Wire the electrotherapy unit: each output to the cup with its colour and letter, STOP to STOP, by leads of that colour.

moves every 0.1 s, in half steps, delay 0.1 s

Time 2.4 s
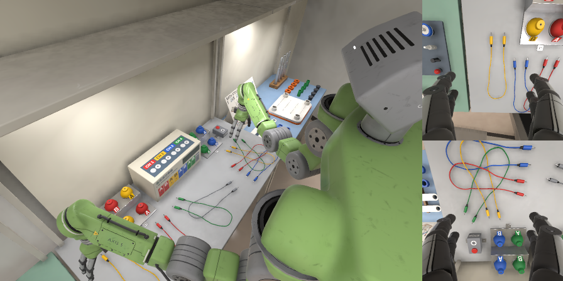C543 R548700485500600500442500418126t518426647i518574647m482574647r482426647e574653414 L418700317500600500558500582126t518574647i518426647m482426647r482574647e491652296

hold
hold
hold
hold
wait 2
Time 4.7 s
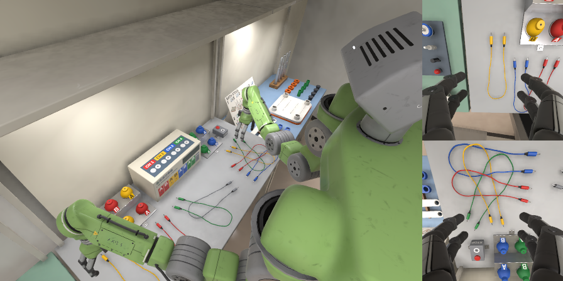C543 R557705484502600499441500420093t518444647i518553647m482553647r482447647e578656412 L418700317500600500558500582093t518556647i518447647m482447647r482553647e491652296

R541522491498504496500t500507499i500489496m500489496r500511496 Lt500493500i500511496m500511496r500489496
R545522491497504494500t500508499i500489492m500489492r500511492 Lt500492500i500511492m500511492r500489492
R545524491497504494500t500509500i500488487m500488487r500512487 Lt500491500i500512487m500512487r500488487
R547524490497504494500t500509497i500488487m500488487r500512487 Lt500491497i500512487m500512487r500488487
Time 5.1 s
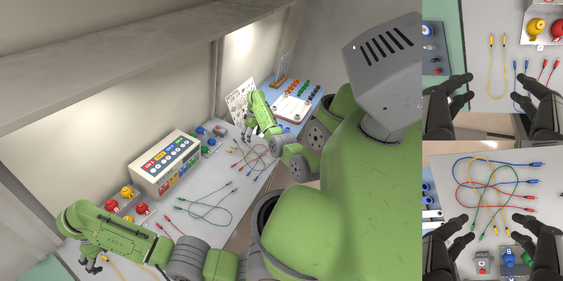C543 R566711482505600497438501421069t518452646i518538640m482538640r482462640e581658410 L418700317500600500558500582069t518548647i518462640m482462640r482538640e491652296

R547524490497504494500t500509494i500489491m500489491r500511491 Lt500491493i500511491m500511491r500489491
R547524492495502495500t500509490i500491495m500491495r500509495 Lt500492490i500509496m500509496r500491496
R549526492495502493500t500511487i500498499m500498499r500502499 Lt500490487i500502499m500502499r500498499
R547526490495504493500t500510490i500496500m500496500r500504500 Lt500489490i500504500m500504500r500496500
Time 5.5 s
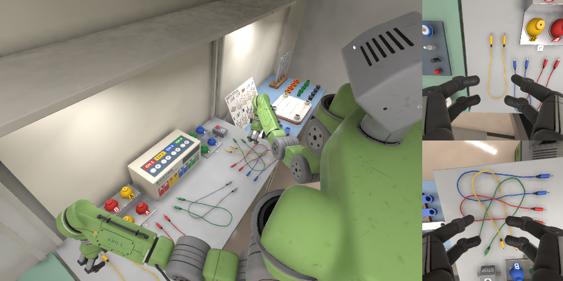C543 R576716481509599494437501423046t518465637i518527631m482527631r482473631e584660409 L418700317500600500558500582047t518536637i518473631m482473631r482527631e491652297

R547524490495504495500t500509494i500498500m500498500r500502500 Lt500491494
R547522492497502494500t500506498 Lt500493498
R545524491497502494500t500497503i500496498m500496498r500504498 Lt500503503i500505498m500505498r500495498
R543528491495504495500t500503500i500485493m500485493r500515493 Lt500496499i500515493m500515493r500485493
